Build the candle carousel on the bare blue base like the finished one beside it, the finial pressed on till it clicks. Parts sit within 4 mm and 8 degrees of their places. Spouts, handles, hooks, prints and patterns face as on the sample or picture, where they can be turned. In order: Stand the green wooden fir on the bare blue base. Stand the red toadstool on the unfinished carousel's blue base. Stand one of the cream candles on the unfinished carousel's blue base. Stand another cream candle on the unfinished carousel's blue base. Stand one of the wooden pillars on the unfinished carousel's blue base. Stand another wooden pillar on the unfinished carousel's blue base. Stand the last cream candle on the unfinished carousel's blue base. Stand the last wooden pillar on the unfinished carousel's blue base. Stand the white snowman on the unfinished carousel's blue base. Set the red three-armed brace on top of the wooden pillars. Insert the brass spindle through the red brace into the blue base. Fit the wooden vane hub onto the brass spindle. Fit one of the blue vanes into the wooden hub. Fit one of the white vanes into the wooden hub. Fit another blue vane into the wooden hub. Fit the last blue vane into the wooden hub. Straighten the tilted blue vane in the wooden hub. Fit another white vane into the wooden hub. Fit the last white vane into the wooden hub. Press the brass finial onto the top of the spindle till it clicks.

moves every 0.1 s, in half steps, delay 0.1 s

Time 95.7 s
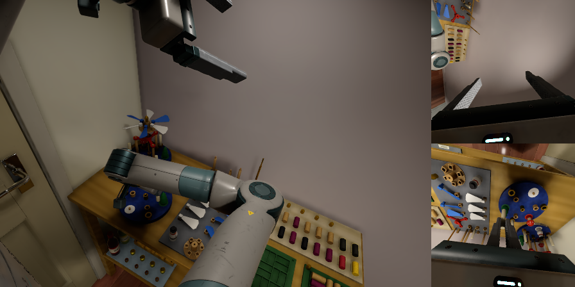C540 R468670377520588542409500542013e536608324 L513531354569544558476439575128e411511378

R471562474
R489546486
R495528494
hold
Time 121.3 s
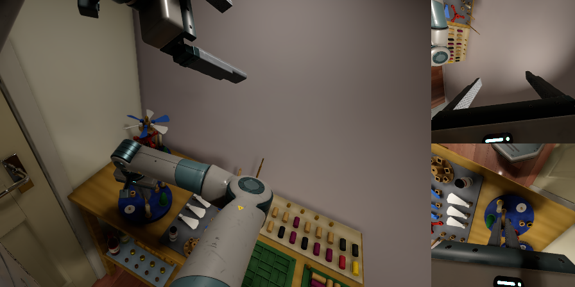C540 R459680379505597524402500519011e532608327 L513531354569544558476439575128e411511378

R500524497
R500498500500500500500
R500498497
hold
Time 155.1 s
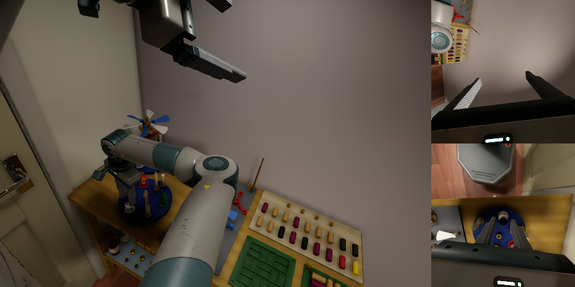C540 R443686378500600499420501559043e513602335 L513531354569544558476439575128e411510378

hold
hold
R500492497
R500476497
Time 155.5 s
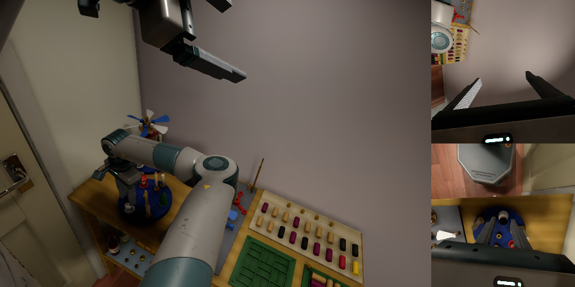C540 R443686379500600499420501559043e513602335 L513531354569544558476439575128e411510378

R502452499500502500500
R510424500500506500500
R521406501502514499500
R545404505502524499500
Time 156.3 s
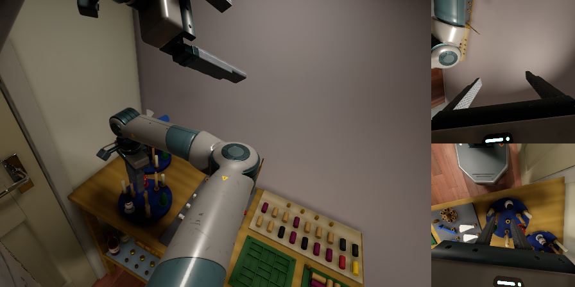C540 R454666381501600501433500574043e522590333 L513531354569544558476439575128e411510378

R640514523502552496500
R643526524502552496500
R645532524503552495500
R645534524503552495500
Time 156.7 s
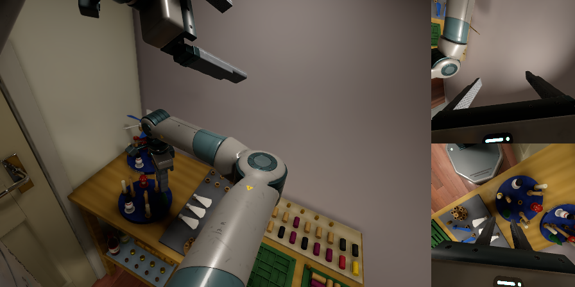C540 R476668385503600501456500590043e534589328 L513531354569544558476439575128e411510378

R644534523502554493500
R644534523501554494500
R644534523501554494500
R644534523501552494500
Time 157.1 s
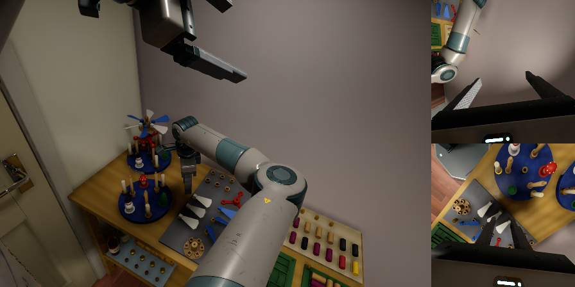C540 R499674389506600500483501599043e543592322 L513531354569544558476439575128e411510378

R644536523502552493500
R644536523502552493500
R644536523501552494500
R643534521501554494500
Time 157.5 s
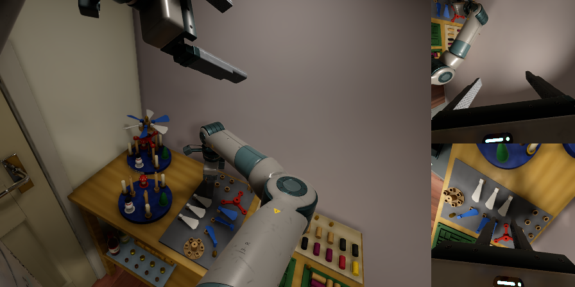C540 R521680393509600498512500599043e549595318 L513531354569544558476439575128e411510378

R636538519501550494500
R619544517501542494500
R594550514501532494500
R562550509
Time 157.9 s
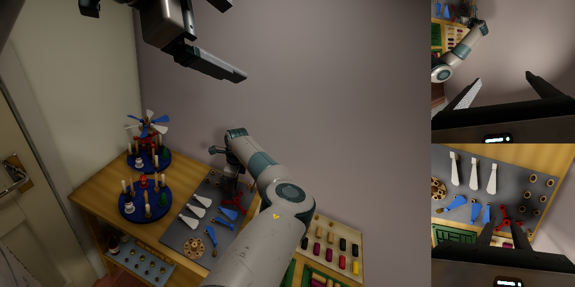C540 R542686397510599495538501593043e549599317 L513531354569544558476439575128e411510378

R532546505500510497500
R514530502
hold
hold
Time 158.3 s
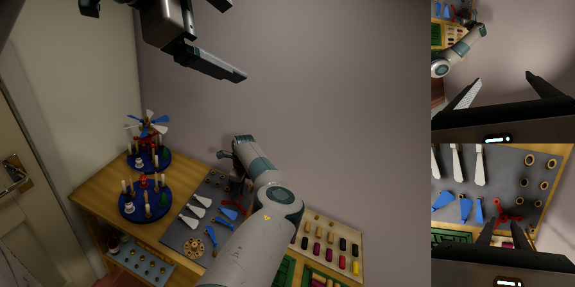C540 R548693398511599494544500590043e546604319 L513531354569544558476439575128e411510378

hold
hold
R497504497
R497512497
R496524495
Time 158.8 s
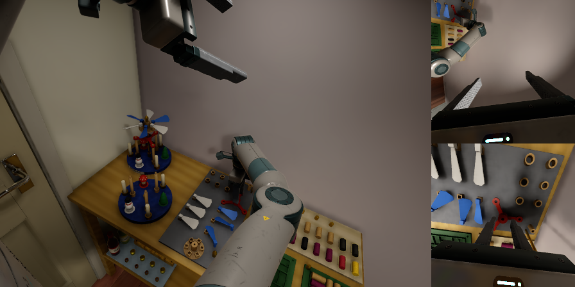C540 R548694398511599495544500590043e545605319 L513531354569544558476439575128e411510378

R499530496
R499528496
R500522497
R499514498
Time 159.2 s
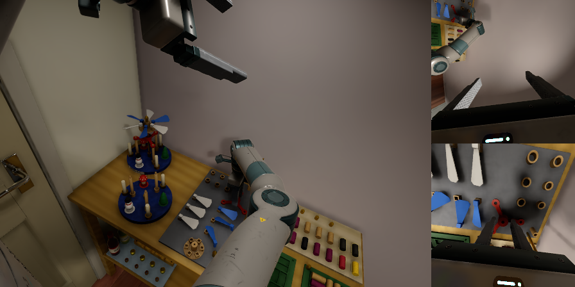C540 R548699398511599494544500590043e544607319 L513531354569544558476439575128e411510378

hold
hold
R499498496
hold
hold
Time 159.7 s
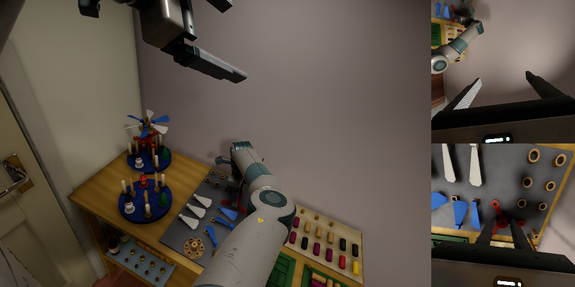C540 R548700398511599495543500590043e543609319 L513531354569544558476439575128e411510378

hold
R499496498501500502460
R499496498501500502460
R499498498501500502471
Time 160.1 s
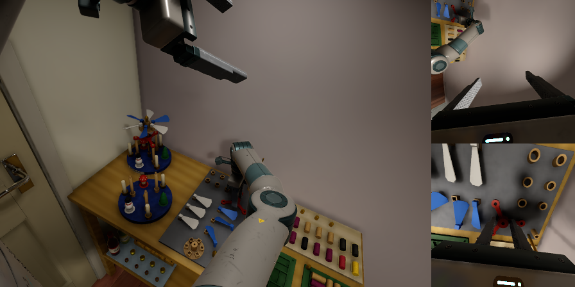C540 R548700398511599495544500590030e544609319 L513531354569544558476439575128e411510378

R500498497
R500498497
hold
R499494498
R497480497
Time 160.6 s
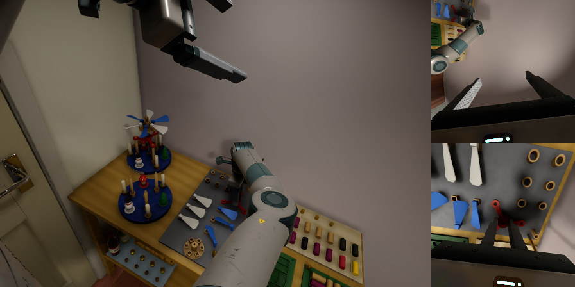C540 R548700398510599495544500590029e544609319 L513531354569544558476439575128e411510378

R490460498
R468440495502502499500
R438430493500504500500
R404432493499508498500
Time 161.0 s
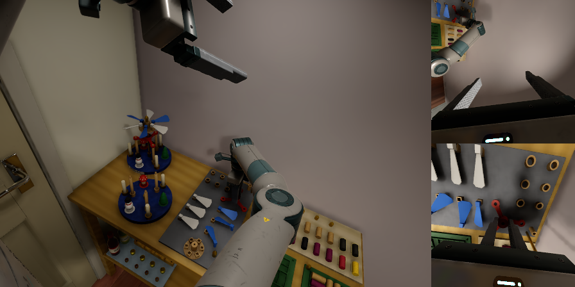C540 R546695398511599496544499590029e546606318 L513531354569544558476439575128e411510378

R380436491499510498500
R363444490500510500500
R359446491500512500500
R358448489498512501500
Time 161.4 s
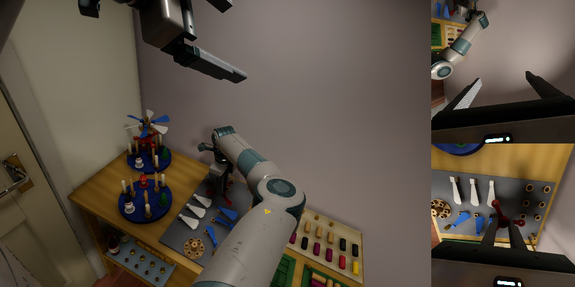C540 R528685397511599495548499588029e545600320 L513531354569544558476439575128e411510378

R358448489498512501500
R356448487498512501500
R356450487498512501500
R359450488500512500500
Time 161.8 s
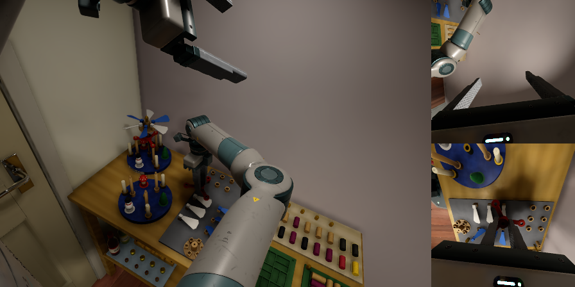C540 R505677395511599494554499584029e539596325 L513531354569544558476439575128e411510378

R358448489500510500500
R358448489500510500500
R358448489500512500500
R358450489500512500500
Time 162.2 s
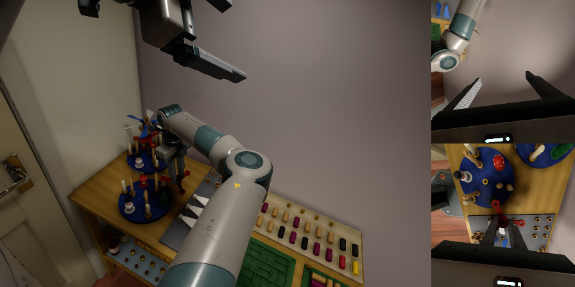C540 R483669394510599493559499581029e528592331 L513531354569544558476439575128e411510378

R360452489501512502500
R376468490
R396488489501506502500
R428510491498504501500
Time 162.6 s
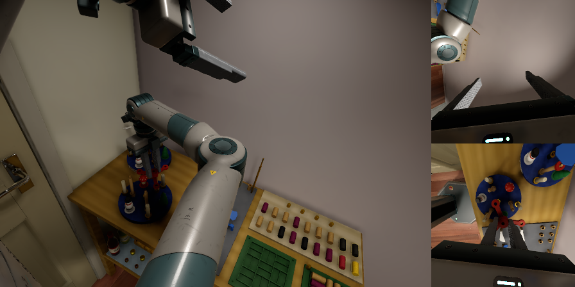C540 R462663393510599493564499577029e515588336 L512531354569544558476439575128e411510378

R458526495
R482524497
hold
hold
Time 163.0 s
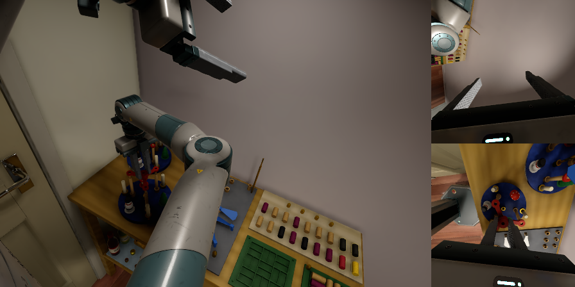C540 R455666393509599492565500576029e508590338 L513531355569544558476439575128e411510378

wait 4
R500498497
hold
hold
R500500497
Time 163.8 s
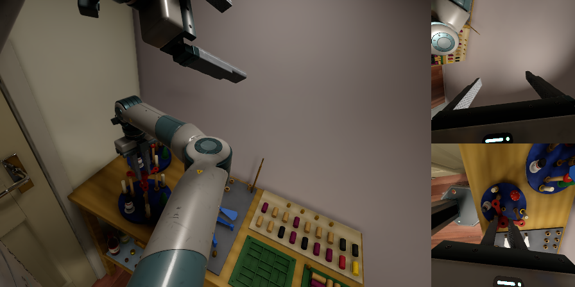C540 R455667393509599492565500576029e508591338 L513531354569544558476439575128e411510378

R499504496502502499500
R499510496
R499512496
R500512497
R500512497
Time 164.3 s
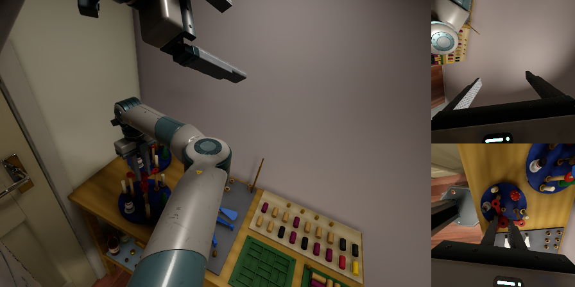C540 R455668392510599492565499576029e507592338 L513531354569544558476439575128e411510378

R500512497
R500514497
R500516497
R500516497
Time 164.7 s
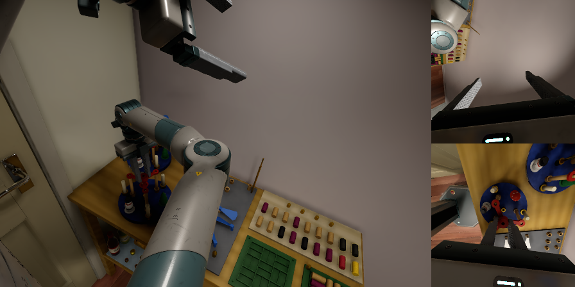C540 R455670393510599492565499576029e507593338 L513531354569544558476439575128e411510378

R500516497
R502518496
R502520496
R502524496
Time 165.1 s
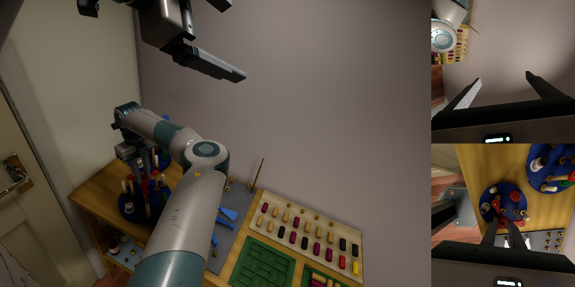C540 R455671393511599493565498576029e507593338 L512531354569544558476439575128e411510378

R502526496
hold
R500498497500500500500
hold
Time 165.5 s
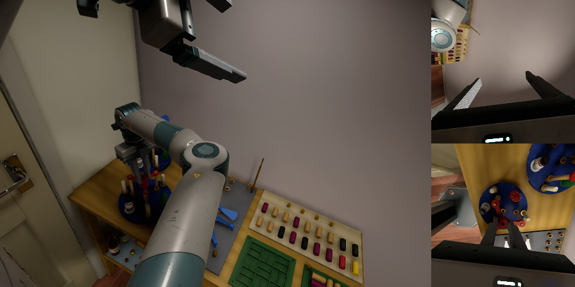C540 R455672393510599493565499576029e507594338 L513531354569544558476439575128e411510378

hold
hold
hold
hold
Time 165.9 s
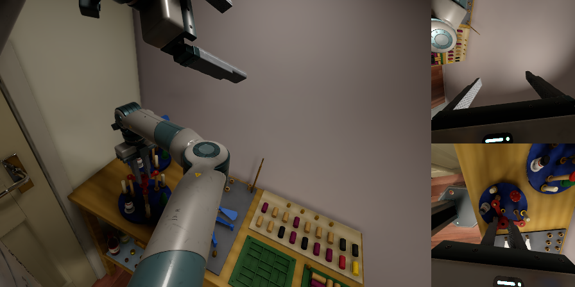C540 R455672393510599493565499576029e507594338 L513531355569544558476439575128e411510378

R500498497498500501513
hold
hold
hold
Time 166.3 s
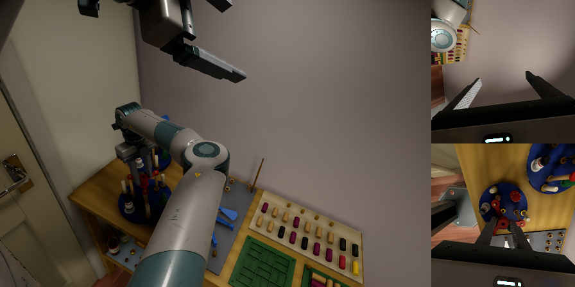C540 R455672393510599492565499576042e507594338 L513531354569544558476439575128e411510378

hold
R500496497
R500484497
R500468497
R506446498501498502500
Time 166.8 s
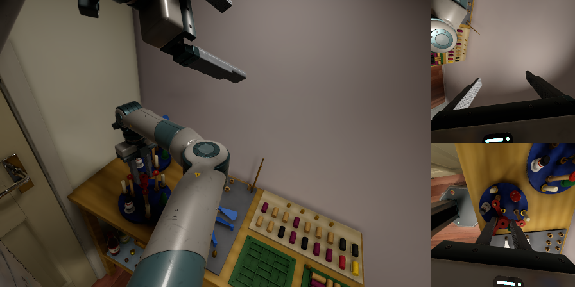C540 R455671393510599492565500576042e507594338 L513531355569544558476439575128e411510378

R517430499500496500500
R548428505500484500500
R583434510499470498500
R613448516499456498500
